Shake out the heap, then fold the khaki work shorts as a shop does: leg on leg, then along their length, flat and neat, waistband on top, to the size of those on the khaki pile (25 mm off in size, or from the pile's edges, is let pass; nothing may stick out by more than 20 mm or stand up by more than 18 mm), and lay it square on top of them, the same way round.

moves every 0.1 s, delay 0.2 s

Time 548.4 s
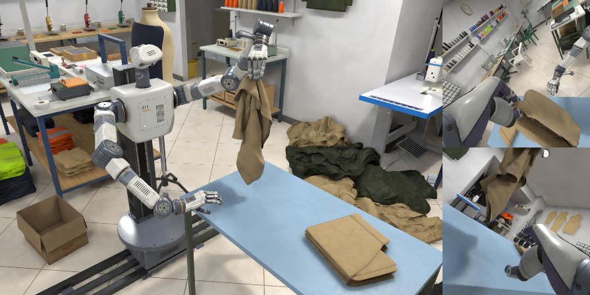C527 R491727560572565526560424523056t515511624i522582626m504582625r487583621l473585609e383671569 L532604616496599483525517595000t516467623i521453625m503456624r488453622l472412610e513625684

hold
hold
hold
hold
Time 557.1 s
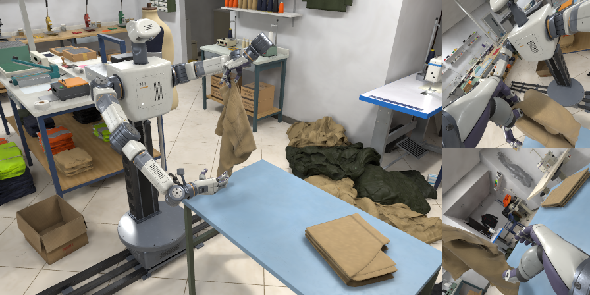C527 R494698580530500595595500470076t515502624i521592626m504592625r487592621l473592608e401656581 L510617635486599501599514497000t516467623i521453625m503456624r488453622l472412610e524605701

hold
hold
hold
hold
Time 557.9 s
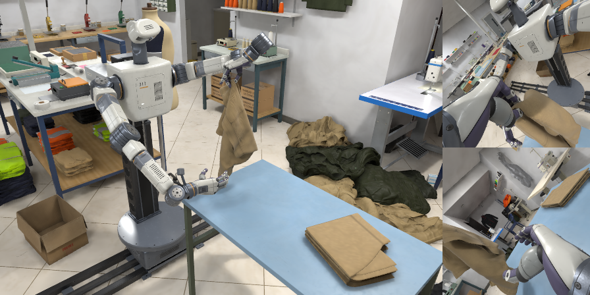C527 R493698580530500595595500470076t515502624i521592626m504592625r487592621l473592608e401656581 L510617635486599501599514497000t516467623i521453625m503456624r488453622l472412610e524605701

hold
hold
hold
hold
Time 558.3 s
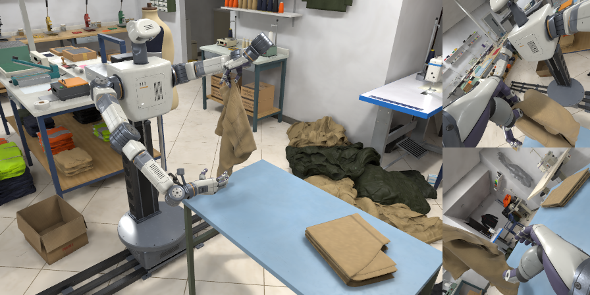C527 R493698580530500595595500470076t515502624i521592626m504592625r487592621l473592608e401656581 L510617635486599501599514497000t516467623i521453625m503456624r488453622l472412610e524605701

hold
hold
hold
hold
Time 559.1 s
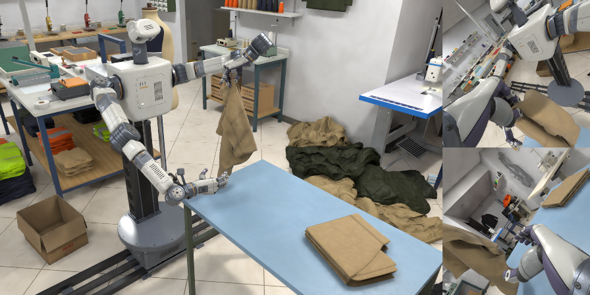C527 R494698580530500595595500470076t515502624i521592626m504592625r487592621l473592608e401656581 L510617635486599501599514497000t516467623i521453625m503456624r488453622l472412610e524605701

hold
hold
hold
hold
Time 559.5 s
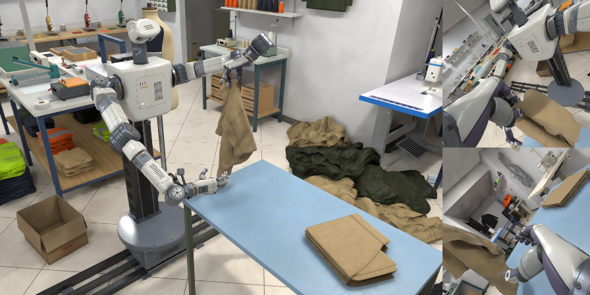C527 R494698580530500595595500470076t515502624i521592626m504592625r487592621l473592608e401656581 L510617635486599501599514497000t516467623i521453625m503456624r488453622l472412610e524605701

hold
hold
hold
hold
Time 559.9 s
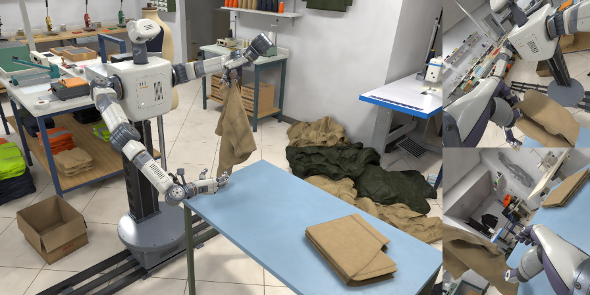C527 R494698580530500595595500470076t515502624i521592626m504592625r487592621l473592608e401656581 L510617635486599501599514497000t516467623i521453625m503456624r488453622l472412610e524605701

hold
hold
hold
hold
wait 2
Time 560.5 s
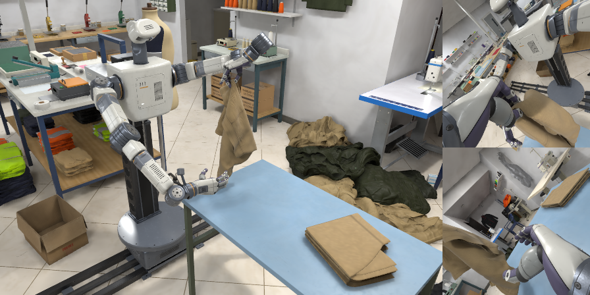C527 R494698580530500595595500470076t515502624i521592626m504592625r487592621l473592608e401656581 L510617635486599501599514497000t516467623i521453625m503456624r488453622l472412610e524605701

hold
hold
hold
hold
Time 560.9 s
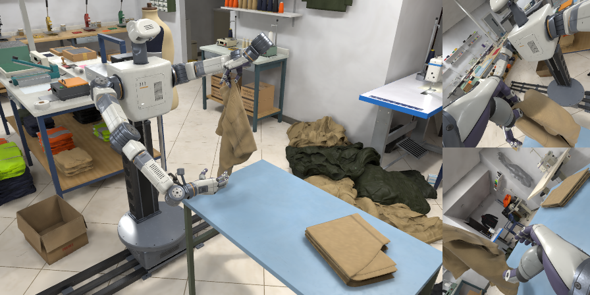C527 R494698580530500595595500470076t515502624i521592626m504592625r487592621l473592608e401656581 L510617635486599501599514497000t516467623i521453625m503456624r488453622l472412610e524605701

hold
hold
R501500503501502500500t500505500i500497500m500496500r500496500l500496501
R502500507501504499500t500513500i500489500m500488500r500488500l500487501
R502499511501507499500t500513500i500489500m500488500r500488500
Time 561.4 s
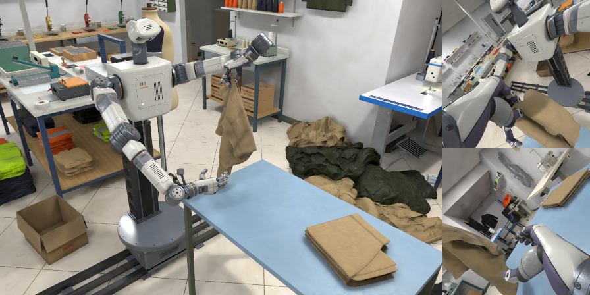C527 R494698580530500595595500470076t515502624i521592626m504592625r487592621l473592608e401656581 L510617635486599501599514497000t516467623i521453625m503456624r488453622l472412610e524605701

R503499514501510498500t500512500i500489500m500488500r500488500
R504498517502513498500t500503500i500495500m500495500r500495500
R505499521502514498500t500502500i500495500m500496500r500496500l500499500
R506499523503515498500i500498500m500499500
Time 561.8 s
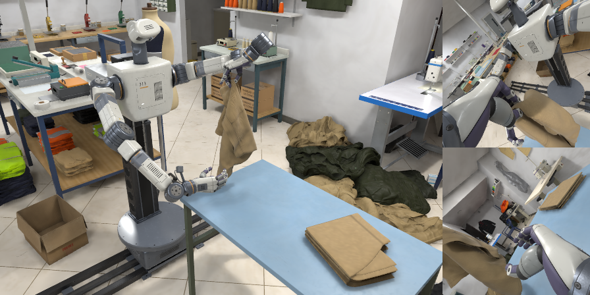C527 R495698583538498592592500462051t515515624i521581626m504579625r487580621l473579609e396654577 L510617635486599501599514497000t516467623i521453625m503456624r488453622l472412610e524605701

R506499524503516498500t501511499i500493499m500496499
R506498523503516498500t500504500i500497500m500498500
R506498523502516498500t501512498i500493499m500496499
R506499523502515498500t500496500i500502500m500501500
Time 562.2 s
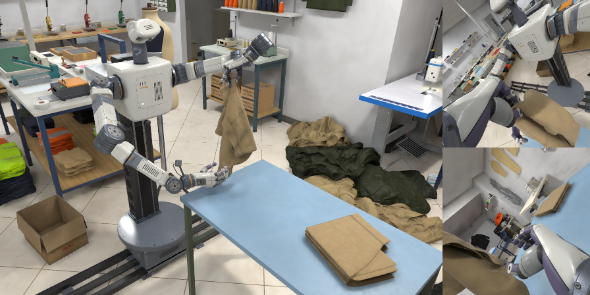C527 R498697592558493581582499442039t515521624i521574625m504575625r487576621l473578609e386656574 L510617635486599501599514497000t516467623i521453625m503456624r488453622l472412610e524605701

R506499524502516498500
R507499523502516498500t499493501
R507499524502516497500
R507499524502515497500
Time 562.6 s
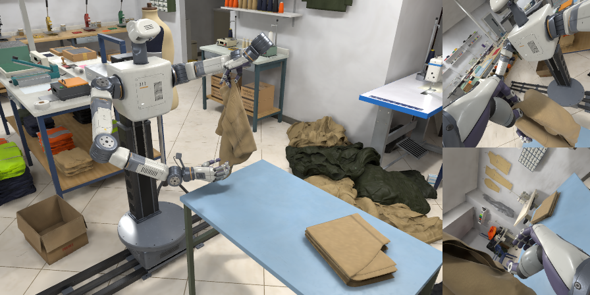C527 R501696600573489568568499427039t515520624i521574625m504574625r487576621l473578609e378667576 L510617635486599501599514497000t516467623i521453625m503456624r488453622l472412610e524605701

R506499524502515497500
R506499521502514498500
R506499518502512499500
R504499513501510499500
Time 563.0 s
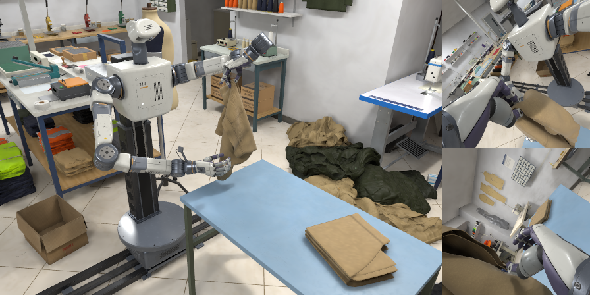C527 R504696609584484552552499415042t515518624i521575625m504575625r487576621l473578609e376682585 L510617635486599501599514497000t516467623i521453625m503456624r488453622l472412610e524605701

R503500510501507499500
R501500506
hold
hold
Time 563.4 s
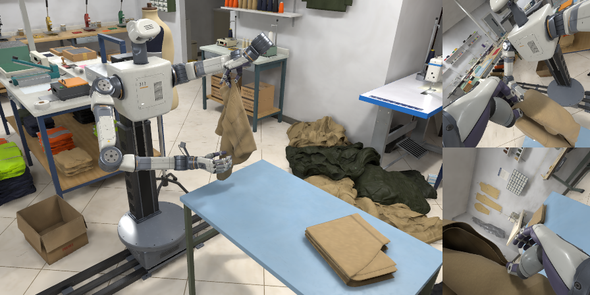C527 R506696613590482541542500409042t515518624i521575625m504575625r487576621l473578609e378689592 L510617635486599501599514497000t516467623i521453625m503456624r488453622l472412610e524605701

R500500500
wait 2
R502499501500501500500t500504500i500499500r500497500l500497500
R504498502500502500500t501512498i500495499m500498499
R508498504500503499500t500505500i500498500m500499500
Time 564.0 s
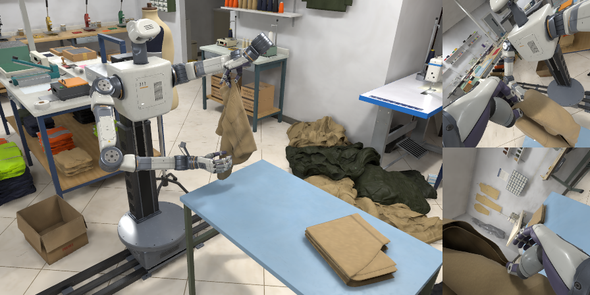C527 R506696613590482541542500409042t515518624i521575625m504575625r487576621l473578609e378690593 L510617635486599501599514497000t516467623i521453625m503456624r488453622l472412610e524605701

R510498504500503499500t501512498i500494499m500496500
R512497505500504499500t500499501i500500501m500501501
R514496506501505499500t500495501i500501501m500499501
R515496507501505499500
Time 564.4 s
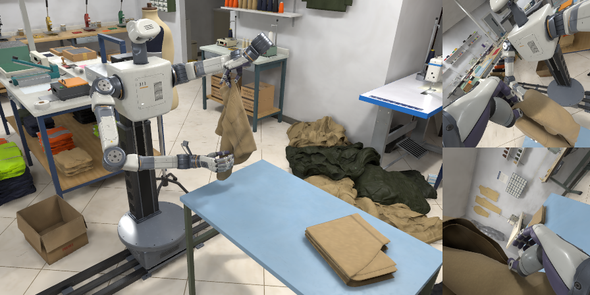C527 R508695614591482538539500408031t515527623i521571625m504573625r487573621l473575609e381691595 L510617635486599501599514497000t516467623i521453625m503456624r488453622l472412610e524605701

R516496507501505499500i500501500m500499500
R514496505500505499500
R512497505500504499500t500499500
R508498503500503499500
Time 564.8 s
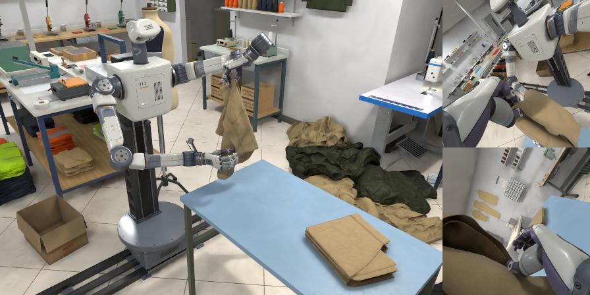C527 R515693617593480531532500405035t515522624i521572626m504572625r487573621l473575609e387692599 L510617635486599501599514497000t516467623i521453625m503456624r488453622l472412610e524605701

R506499503500502500500
R503499502
hold
hold
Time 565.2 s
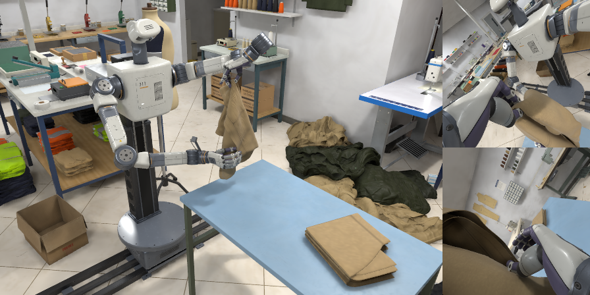C527 R518693618594479528529500404036t515522624i521572625m504572625r487573621l473575609e391693603 L510617635486599501599514497000t516467623i521453625m503456624r488453622l472412610e524605701

R500500500
hold
hold
hold
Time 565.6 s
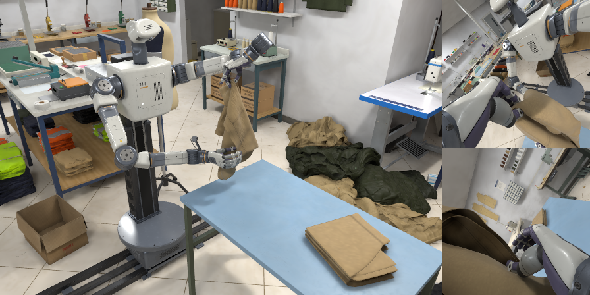C527 R518692618594479528528500404036t515522624i521572625m504572625r487573621l473575609e391693603 L510617635486599501599514497000t516467623i521453625m503456624r488453622l472412610e524605701

hold
hold
hold
hold
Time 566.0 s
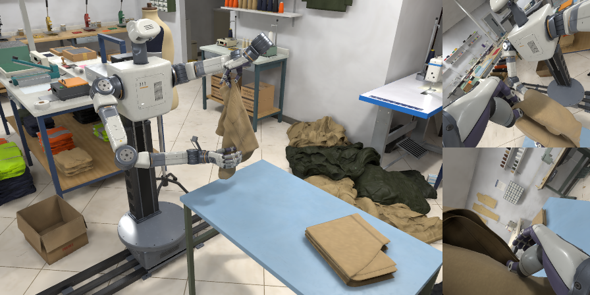C527 R518692618594479528528500404036t515522624i521572625m504572625r487573621l473575609e391693603 L510617635486599501599514497000t516467623i521453625m503456624r488453622l472412610e524605701

hold
hold
hold
hold
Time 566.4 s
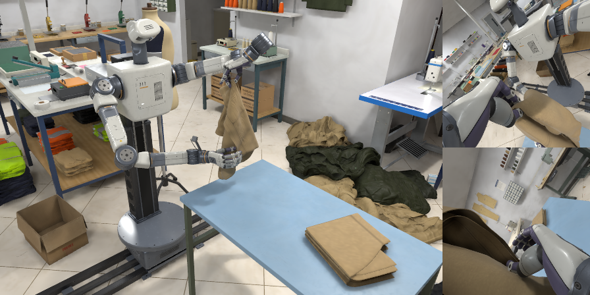C527 R518692618594479528529500404036t515522624i521572625m504572625r487573621l473575609e391693603 L510617635486599501599514497000t516467623i521453625m503456624r488453622l472412610e524605701

hold
hold
hold
hold
hold
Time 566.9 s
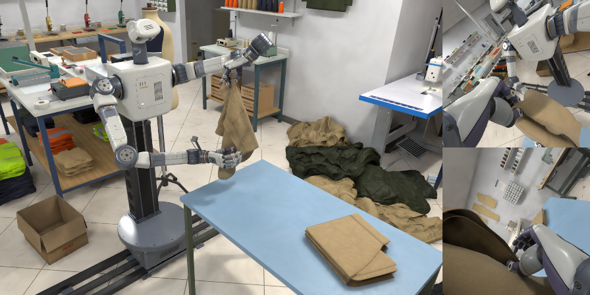C527 R518692618594479528528500404036t515522624i521572625m504572625r487573621l473575609e391693603 L510617635486599501599514497000t516467623i521453625m503456624r488453622l472412610e524605701

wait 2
R501500500500501499500t500502500i500497500m500498500r500498500l500499500
R502499500500503499500t500505500i500495500m500495500r500495500l500496500
R503499501500504499500i500495500
R503499501501505500500t500505500i500495500m500495500r500495500l500496500
